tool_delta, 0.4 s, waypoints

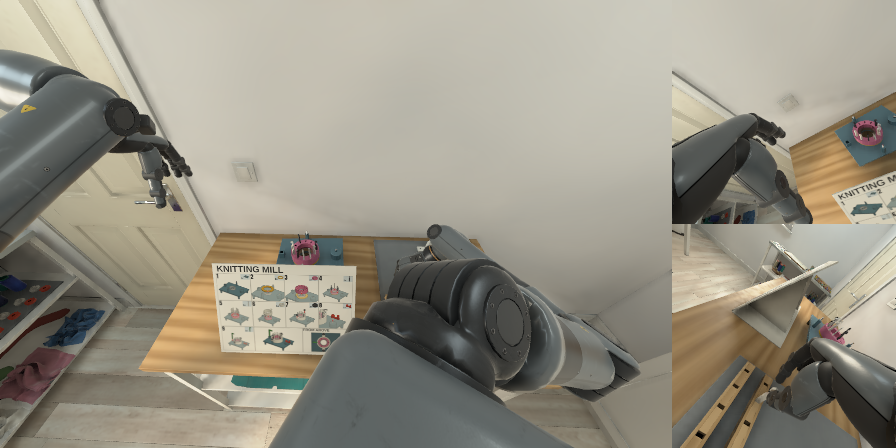R 241 677 438, 0 100 0, -100 0 4, 6, tips 24 31 124, 25 62 124, 6 44 75, -13 41 67. L -347 256 407, -1 100 0, 15 0 -99, 96, tips 17 13 122, 29 -106 123, 6 -107 125, -18 -107 121. Base. Head -58 42. Camera 1587, 0 67 74, 100 0 0

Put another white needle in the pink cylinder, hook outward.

R500500514500500500501t500500500i500500500m500500500r500500500 L500499501 B500500500
